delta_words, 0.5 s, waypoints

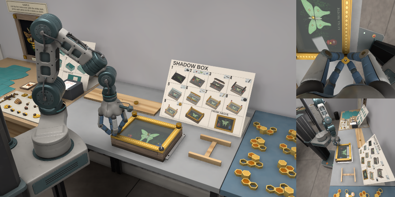R -184 765 1104, 0 100 0, -95 0 -30, 20, tips 0 -20 157, 20 0 157, 0 19 157, -19 0 157. Base. Camera 846, -2 48 88, 100 4 0

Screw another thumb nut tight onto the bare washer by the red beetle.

R up 1 ccw 12 open 9t500495500i505500500m500505500r495500500 B500500500
